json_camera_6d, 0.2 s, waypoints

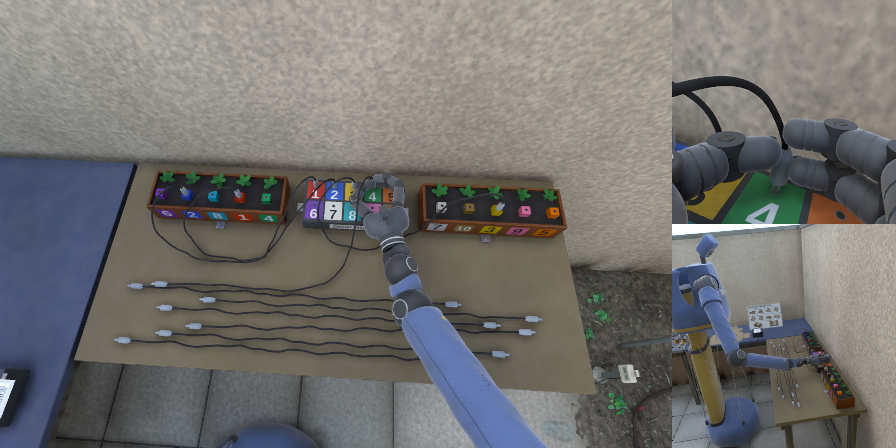R 99 -117 967, -19 -85 49, 97 -25 -5, 2, tips 0 -13 158, 15 9 159, -15 14 162. Base. Camera 927, -1 -41 -91
{"arm": {"position": [0.099, -0.117, 0.967], "rotation": [-0.162, -0.461, -0.873, 0.968, -0.246, -0.050], "gripper": 0.002, "thumb": [0.000, -0.013, 0.158], "index": [0.015, 0.009, 0.159], "middle": [-0.015, 0.014, 0.162]}, "base": [0.000, 0.000, 0.000]}

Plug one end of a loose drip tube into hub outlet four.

{"arm": {"position": [0.099, -0.118, 0.970], "rotation": [-0.162, -0.461, -0.872, 0.968, -0.246, -0.050], "gripper": 0.000, "thumb": [0.000, -0.006, 0.155], "index": [0.015, 0.005, 0.157], "middle": [-0.015, 0.004, 0.157]}, "base": [0.000, 0.000, 0.000]}
